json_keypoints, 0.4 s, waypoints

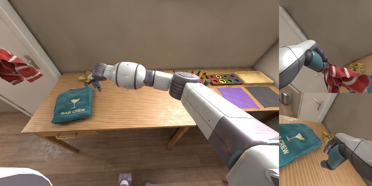R 660 323 981, 6 5 -100, 73 68 8, 36, tips 21 30 154, 30 86 155, 6 86 154. L 561 667 1363, 46 5 -88, -88 -11 -47, 0, tips 22 -48 154, 32 -61 155, 7 -59 154. Base. Head 0 49. Camera 106 -1 1546, 66 0 -75, 0 -100 0
{"right": {"points": [651.9, 316.7, 1100.9, 639.1, 304.3, 979.0, 679.9, 341.9, 983.6], "thumb": [21.4, 30.2, 153.6], "index": [29.8, 86.3, 154.8], "middle": [6.0, 86.3, 154.5]}, "left": {"points": [505.4, 661.1, 1468.9, 552.4, 666.1, 1358.2, 570.0, 668.2, 1367.5], "thumb": [22.3, -47.7, 153.9], "index": [31.7, -61.3, 154.6], "middle": [7.5, -59.4, 154.0]}, "base": [0.0, 0.0, 0.000], "head": [0.001, 0.848]}

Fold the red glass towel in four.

{"right": {"points": [652.3, 317.7, 1100.5, 639.3, 305.3, 978.6, 680.1, 342.8, 983.2], "thumb": [21.5, 29.9, 153.6], "index": [29.8, 85.7, 155.0]}, "left": {"points": [505.5, 662.4, 1468.4, 552.3, 667.3, 1357.6, 569.9, 669.5, 1366.9], "thumb": [25.2, -80.9, 139.5], "index": [28.4, -41.3, 145.6], "middle": [6.5, -50.4, 149.1]}, "base": [4.5, -25.6, 0.036]}
